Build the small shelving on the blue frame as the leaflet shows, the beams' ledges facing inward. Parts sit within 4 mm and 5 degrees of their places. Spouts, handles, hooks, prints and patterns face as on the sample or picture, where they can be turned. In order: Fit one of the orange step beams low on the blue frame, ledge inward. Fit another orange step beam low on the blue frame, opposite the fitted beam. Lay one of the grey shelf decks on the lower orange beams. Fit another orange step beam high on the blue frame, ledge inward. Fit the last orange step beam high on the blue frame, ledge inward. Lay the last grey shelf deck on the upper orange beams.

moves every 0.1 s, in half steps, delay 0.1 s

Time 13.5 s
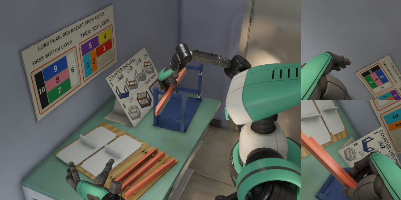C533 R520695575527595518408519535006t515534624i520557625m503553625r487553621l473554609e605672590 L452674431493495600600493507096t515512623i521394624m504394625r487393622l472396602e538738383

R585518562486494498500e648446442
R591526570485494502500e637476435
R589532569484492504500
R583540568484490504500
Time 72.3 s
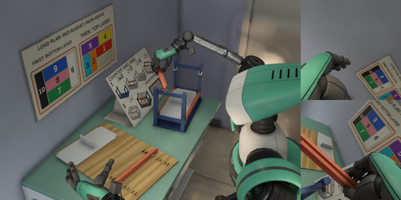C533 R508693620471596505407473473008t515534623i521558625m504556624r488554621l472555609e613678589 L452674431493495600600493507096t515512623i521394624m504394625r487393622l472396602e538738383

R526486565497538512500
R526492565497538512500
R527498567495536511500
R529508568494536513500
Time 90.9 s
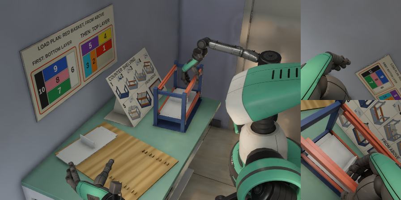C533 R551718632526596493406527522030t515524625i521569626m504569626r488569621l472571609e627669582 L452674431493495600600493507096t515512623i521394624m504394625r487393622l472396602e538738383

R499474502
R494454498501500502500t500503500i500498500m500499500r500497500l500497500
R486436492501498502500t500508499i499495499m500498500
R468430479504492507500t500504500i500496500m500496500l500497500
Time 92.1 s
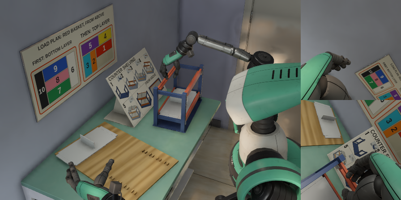C533 R516700613499599512400499495022t515529624i521565625m504565625r488566621l472568609e616673588 L452674431493495600600493507096t515512623i521394624m504394625r487393622l472396602e538738383

R402512441517468521500
R402520441518468519500
R403526443516468517500
R405530444516468517500
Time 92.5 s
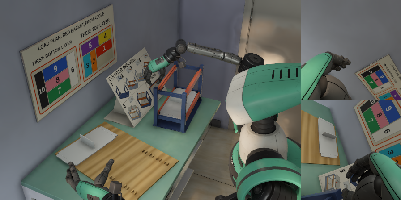C533 R495702602482596522405488472022t515529624i521566625m504565625r488566621l472568609e605678591 L452674431493495600600493507096t515512623i521394624m504394625r487393622l472396602e538738383

R405532444517468515500
R405538444519466513500
R407542444519466513500
R409544447520468511500
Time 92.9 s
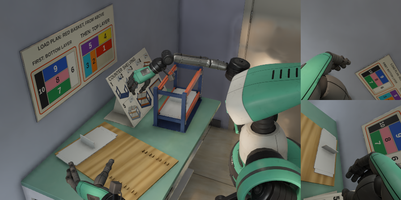C533 R478708592469591527413485453022t515529624i521566625m504565625r488566621l472568609e594683592 L452674431493495600600493507096t515512623i521394624m504394625r487393622l472396602e538738383

R409546447520470511500
R409550447520470510500e417536484
R409552447520470510500
R410552449520472510500
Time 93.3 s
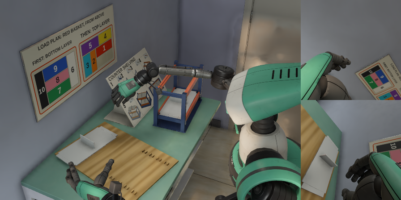C533 R456719581456584531429488431022t515529624i521566625m504565625r488566621l472568609e573692589 L452674431493495600600493507096t515512623i521394624m504394625r487393622l472396602e538738383

R412558451518476509500
R414564456519480507500
R415570461517484507500
R422572467513488506500
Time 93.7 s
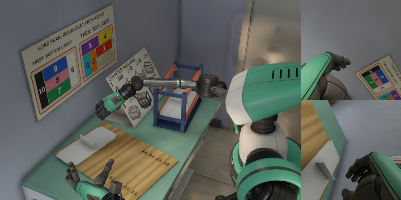C533 R438731571446577534441495419022t515529624i521566625m504565625r488566621l472568609e556700581 L452674431492495600600493507096t515512623i521394624m504394625r487393622l472396602e538738383

R431574471510490503500
R447566480508494502500
R466554489
R482534497501498502500
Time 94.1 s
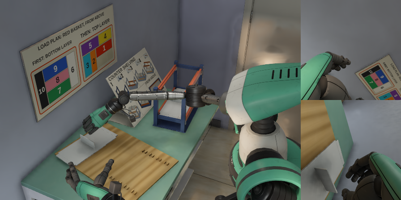C533 R426744566443575535446499416022t515529624i521566625m504565625r488566621l472568609e547705573 L452674431492495600600493507096t515512623i521394624m504394625r487393622l472396602e538738383

hold
hold
R502500501
hold
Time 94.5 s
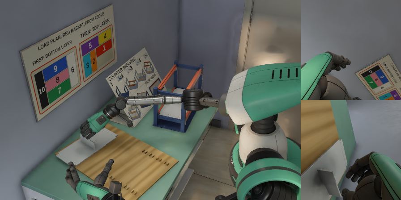C533 R423748566442574535447499415022t515529624i521566625m504565625r488566621l472568609e545707570 L452674431493495600600493507096t515512623i521394624m504394625r487393622l472396602e538738383

hold
hold
R492510506
R484522512
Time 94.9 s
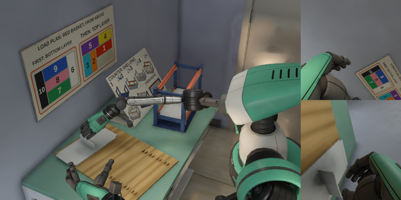C533 R423749566442574535447499415022t515529624i521566625m504565625r488566621l472568609e544707570 L452674431493495600600493507096t515512623i521394624m504394625r487393622l472396602e538738383

R480534513
R480536513
R488538507
R495536503502502501500t500502500i500499500m500498500r500498500l500497500
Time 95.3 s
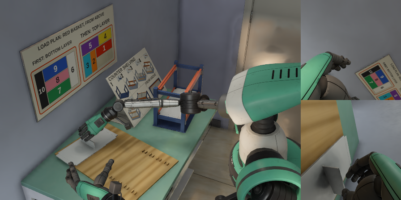C533 R420755568443574535447499415022t515529624i521566625m504565625r488566621l472568609e541709565 L452674431493495600600493507096t515512623i521394624m504394625r487393622l472396602e538738383

R502532501t500504500i500497500m500495500r500496500l500495500
R502526501t500504500l500495500
R500516500t500504500i500496500m500495500r500496500l500495500
R500508500t500504500i500496500m500495500r500496500l500495500
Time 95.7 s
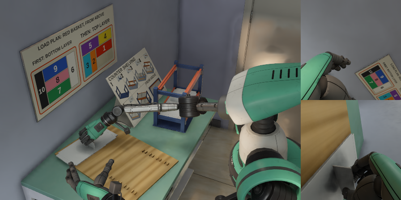C533 R420762569443574537446500416016t515532624i521563625m504561625r488563621l472564609e539711562 L452674431493495600600493507096t515512623i521394624m504394625r487393622l472396602e538738383

R500502500m500495500r500496500l500495500
Rt500504500i500496500m500495500r500496500l500495500
R500500500t500504500i500496500m500495500r500496500l500495500
R500502500t500504500i500496500m500495500r500496500l500495500
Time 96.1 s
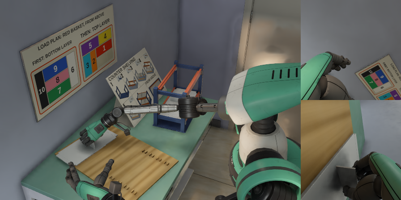C533 R420763569443574537446500416006t515536624i521559625m504556625r488558621l472557609e539711561 L452674430493495600600493507096t515512623i521394624m504394625r487393622l472396602e538738383

Rt500504500i500496500m500500499r500496500
Rt500499500i500496500m500501499r500496500
Rt500501499i500498500m500499499r500496500
Rt501508497i499497498m500496499r500495500l500498500
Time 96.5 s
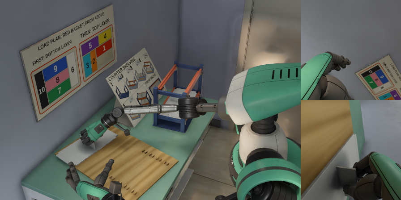C533 R420763569443573537446500416002t515538625i521555626m504554625r488553621l472553609e539712561 L452674430493495600600493507096t515512623i521394624m504394625r487393622l472396602e538738383

Rt502516495i499494497m500495499
Rt502520493i499492497m500494498r500498499
R500498500r500497498
R500486500t502518493i500492497
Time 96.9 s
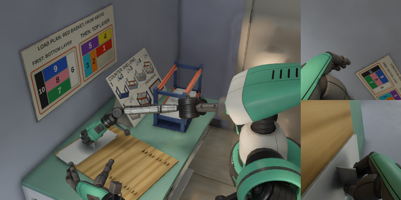C533 R420763569443573537446500416000t515540624i521554625m504553625r487551622l472551609e539712561 L452674431493495600600493507096t515512623i521394624m504394625r487393622l472396602e538738383

R500472500e502484515
R500448500m501494497
R500432500i499490496
R502430499
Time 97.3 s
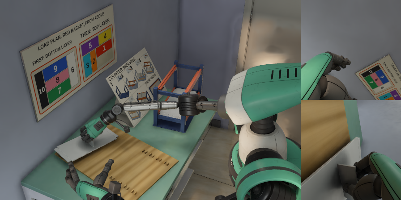C533 R419757569443574537446500416000t517540624i522556626m504552625r487549621l472551609e540709564 L452674431493495600600493507096t515512623i521394624m504394625r487393622l472396602e538738383

R502444499
R502468499t499517493r501499500
hold
hold
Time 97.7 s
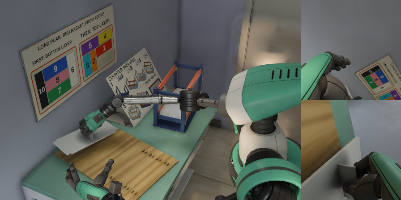C533 R420748569443574536446500416000t516540624i521555625m504552625r488549621l472551609e541705567 L452674431493495600600493507096t515512623i521394624m504394625r487393622l472396602e538738383

hold
hold
R513482499
R525466498501498498500
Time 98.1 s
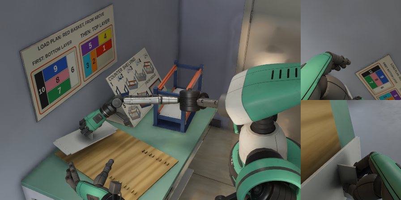C533 R420748568443574536446500416000t516540624i521556625m504552625r488549621l472551609e541705567 L452674431493495600600493507096t515512623i521394624m504394625r487393622l472396602e538738383

R543446501501496496500
R556430500503494497500t498516493
R567418504503494497500
R573414507502494494500e557462550
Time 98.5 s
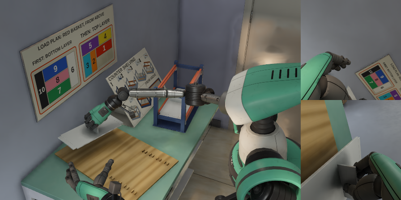C533 R428737568443574536449502414000t516540624i521556625m504552625r488549621l472551609e547702574 L452674431493495600600493507096t515512623i521394624m504394625r487393622l472396602e538738383

R577414512502492494500e556460546
R578416517502492494500e558464540
R579418523501492496500e561470535
R579420531501492496500e558468530
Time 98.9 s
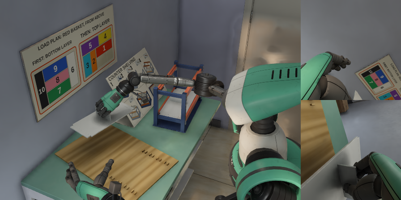C533 R443721571444575534453504412000t516540624i521555625m504552625r488549621l472551609e559695584 L452674431493495600600493507096t515512623i521394624m504394625r487393622l472396602e538738383

R580424540501492496500
R581430546501492496500
R581438553501494496500
R581444559503492497500
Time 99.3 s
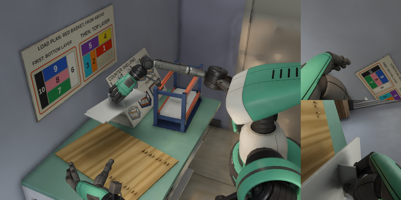C533 R461705580443576531458506409000t516540624i521555625m504552625r488549621l472551609e575688590 L452674431493495600600493507096t515512623i521394624m504394625r487393622l472396602e539738383

R582450563502492499500
R584456566500492500500t497516494m500494497
R587464569498492499500
R589468571499490498500
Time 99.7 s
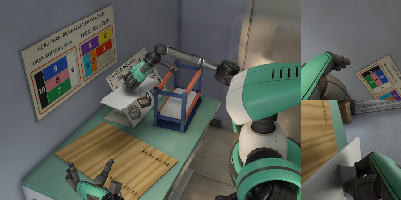C533 R475697591442576530463508408000t516540624i521555625m504552625r488549621l472551609e585685592 L452674431493495600600493507096t515512623i521394624m504394625r487393622l472396602e539738383

R589472571500490500500
R589478571500490500500
R588484573499490502500
R588488573498490501500e547492494
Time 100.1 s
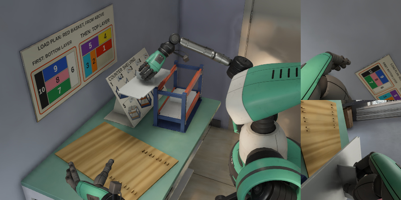C533 R495692606440576525470508405000t516540624i521555625m504552625r488549621l472551609e601679592 L452674431493495600600493507096t515512623i521394624m504394625r487393622l472396602e539738383

R590490574498490501500
R588492573498490501500
R588494573499490502500
R589498571499490502500
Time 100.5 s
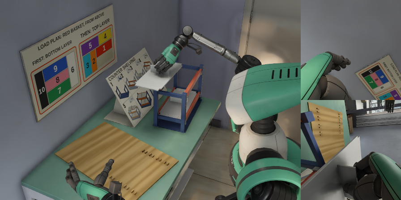C533 R513691621437575520476506403000t516540624i521555625m504552625r488549621l472551609e609678590 L452674431493495600600493507096t515512623i521394624m504394625r487393622l472396602e538738383

R589504571499490502500
R587512571499490502500
R576526564500492500500
R565538553500494500500
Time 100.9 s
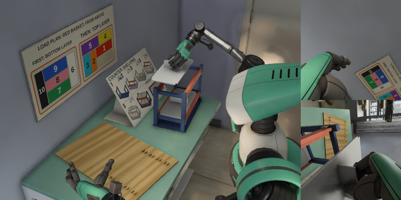C533 R528693633435574516482506402000t516540624i521555625m504552625r488549621l472551609e611678590 L452674431493495600600493507096t515512623i521394624m504394625r487393622l472396602e538738383

R543544532
R523536516m501493496
R507520504
hold
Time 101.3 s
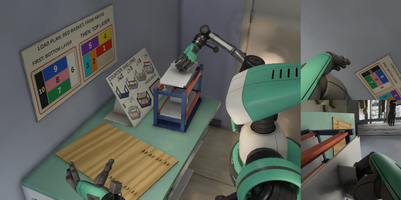C533 R536701639434574515484506401000t516540624i521555625m504552625r488549621l472551609e612678590 L452674431493495600600493507096t515512623i521394624m504394625r487393622l472396602e538738383

R502498499
Rt496515494
hold
R501500498501502498500
R501502496499504496500
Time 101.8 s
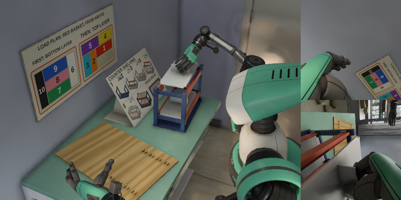C533 R536702639435574515484506402000t515540624i521555625m504552625r488549621l472551609e612678590 L452674431493495600600493507096t515512623i521394624m504394625r487393622l472396602e538738383

R501508496500504494500
R503514497500502494500
R505520497498500493500
R505522497497500495500
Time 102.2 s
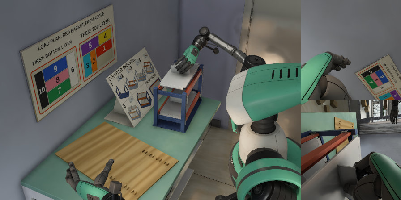C533 R537705639438577517482507402000t515540624i521555625m504552625r488549621l472551609e613678589 L452674431493495600600493507096t515512623i521394624m504394625r487393622l472396602e538738383

R502520499499500496500
R501516498
R498512499
R491506504
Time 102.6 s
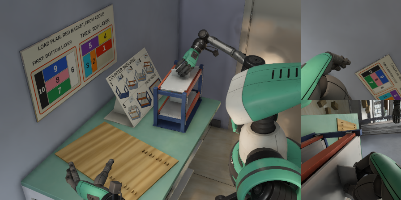C533 R537709639440579516482506402000t515540624i521555625m504552625r488549621l472551609e613678589 L452674431493495600600493507096t515512623i521394624m504394625r487393622l472396602e538738383

R491502504501500504500
R498502499504500509500
R507502498505500512500
hold
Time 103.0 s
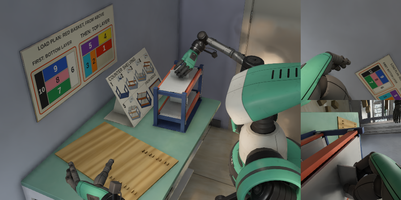C533 R535710640438577517482507402000t515540624i521555625m504552625r488549621l472551609e613678590 L452674431493495600600493507096t515512623i521394624m504394625r487393622l472396602e538738383

R502498499
hold
hold
hold
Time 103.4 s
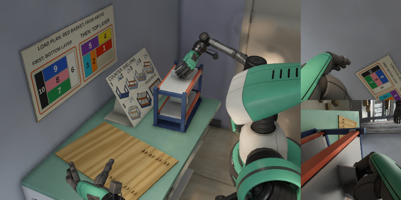C533 R536711640436575518482508402000t515540624i521555625m504552625r488549621l472551609e614678589 L452674431493495600600493507096t515512623i521394624m504394625r487393622l472396602e538738383

hold
hold
R503496497
hold
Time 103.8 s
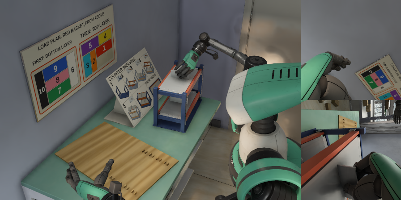C533 R536711640436575518482508402000t515540624i521555625m504552625r488549621l472551609e615678589 L452674431493495600600493507096t515512623i521394624m504394625r487393622l472396602e538738383

hold
hold
R500502500500502500500t497511496i499492497m501495497r499500500
R500504500t499504499i500497499m500498499r499500500
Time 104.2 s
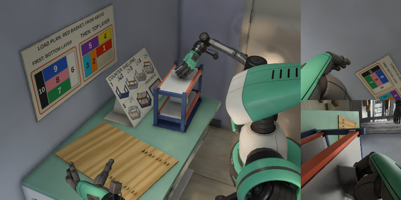C533 R536711639436575518482508402000t515540624i521555625m504552625r488549621l472551609e615678589 L452674431493495600600493507096t515512623i521394624m504394625r487393622l472396602e538738383

R501500498t500499500i500501500m500501500r500501500l500501500
Rt500499500i500502500r500501500l500502500
R500498500t500499500i500502500m500502500r501502500l500503500
R500498500t499498500i500502500m500503500r501503500l500503500
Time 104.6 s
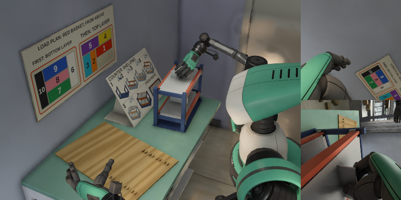C533 R536711639436575518481508402002t516537625i521557626m504553625r488550621l472552609e615678589 L452674431493495600600493507096t515512623i521394624m504394625r487393622l472396602e538738383

Rt499495500i500505500m500507500r501508500l500506500
Rt500494500i500506500m500508500l500509500
Ri500504500r499509500
Rr499506500l500507500
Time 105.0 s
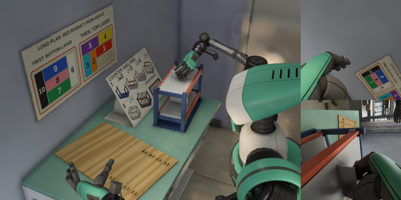C533 R536711639436575518481508402012t515533625i521561625m504559625r489557621l472558609e615678589 L452674431493495600600493507096t515512623i521394624m504394625r487393622l472396602e538738383

Rt500499500
Rm500501500
R500500500r500501500
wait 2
R502482501t500495500i500505500m500505500r500505500l500505500
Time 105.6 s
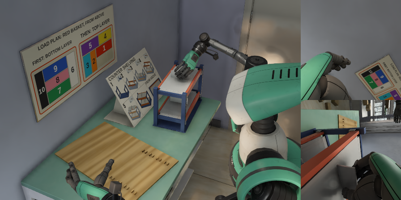C533 R536711639436575518481508402017t515531625i521563625m504563625r488563621l472565609e615678589 L452674431493495600600493507096t515512623i521394624m504394625r487393622l472396602e538738383

R502462501t500498500i500502500m500502500r500502500l500503500
R507440496t500493500i500507500m500507500r500507500l500507500
R515426490t500489500i500510500m500510500r500511500l500511500
R537420477t500484500i500515500m500515500r500512500l501512500
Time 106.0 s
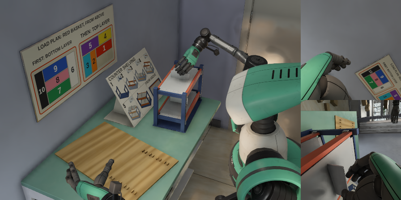C533 R537702639436575518481507402027t515526625i521568625m504568625r488569621l472571609e615678589 L452674431493495600600493507096t515512623i521394624m504394625r487393622l472396602e538738383

R559424464t500482500i500517500m500517500r500514501l501517500
R579434453t500482500i500518500m500518500r500516500l501514499
R586444449t500484500i500516500m500516500r500517500l500512497
R584454450r500512499l500508497
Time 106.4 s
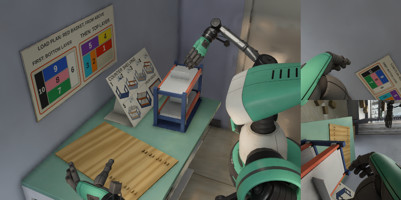C533 R549688631436574519481508402070t515504625i521590626m504590625r488588622l473591609e624675585 L452674431493495600600493507096t515512623i521394624m504394625r487393622l472396602e538738383

R576462456
R559472466
R542480476r500501500
R522490487
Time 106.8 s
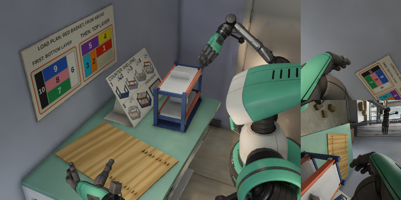C533 R564680622436574518481508402085t515497625i521597626m504597625r487597621l473597606e637675577 L452674430493495600600493507096t515512623i521394624m504394625r487393622l472396602e538738383

hold
hold
hold
hold
